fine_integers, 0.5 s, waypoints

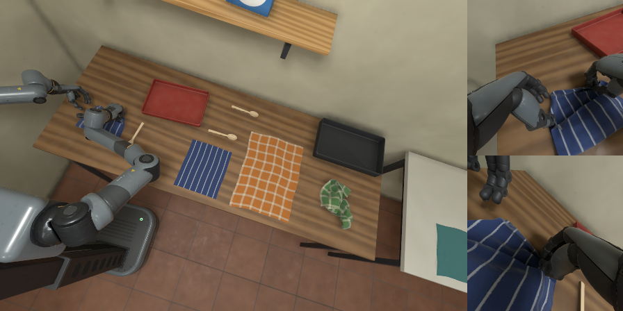R 593 18 14, 1 0 -100, 100 -3 1, 1, tips 18 41 120, 25 59 123, 6 58 122, -13 40 59. L 594 172 66, -31 -37 -88, -95 4 31, 36, tips 17 -21 123, 26 -73 124, 6 -73 125, -13 -40 67. Base. Camera 139 -585 1146, 35 -2 -94, 24 -96 11
59287,1793,1431,22510,21866,66,53,1791,4144,12032,2465,5915,12278,560,5779,12249,-1329,4038,5858,59375,17223,6554,18871,-18518,569,3588,1690,-2067,12340,2593,-7321,12432,560,-7289,12468,-1312,-4033,6651,0,0,0

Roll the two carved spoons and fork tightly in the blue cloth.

59179,1798,1331,22512,21864,51,0,1874,4877,11910,2453,5410,12226,560,5341,12159,-1339,4229,5676,59372,17216,6545,18957,-18592,601,3563,1700,-2056,12342,2599,-7328,12429,560,-7318,12464,-1331,-4031,6662,-32,0,-1
